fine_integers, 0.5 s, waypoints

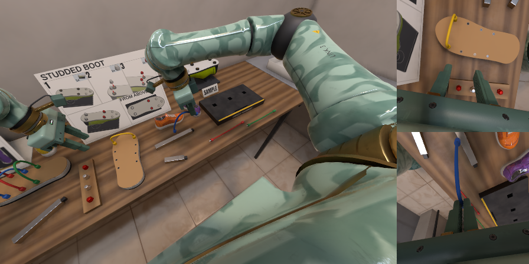R 461 -219 985, -8 -28 -96, 95 -30 1, 5. L 567 138 944, 0 -34 -94, -99 11 -4, 40. Base. Camera 145 -41 1328, 52 -33 -79, -54 -84 0
46117,-21948,98521,23760,17317,-3419,510,56702,13791,94395,19111,-21581,3783,4019,0,0,0

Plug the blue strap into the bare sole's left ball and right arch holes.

47254,-12278,102546,28020,15572,1994,38,56057,11762,93276,19120,-21694,4104,4019,-6,-12,0
